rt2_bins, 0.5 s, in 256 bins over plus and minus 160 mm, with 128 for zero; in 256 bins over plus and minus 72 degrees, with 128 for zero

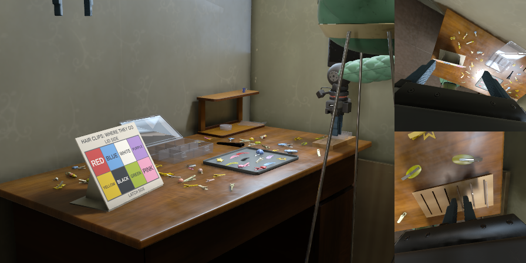R 319 -808 41, 0 0 -100, -22 -97 0, 16. L 849 -7 470, 0 0 -100, 0 -100 0, 110. Base. Camera -112 1153 450, 45 -87 -20, -89 -46 0

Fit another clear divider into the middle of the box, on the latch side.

0 128 128 122 128 128 128 255 128 128 128 128 128 128 0 128 128 128
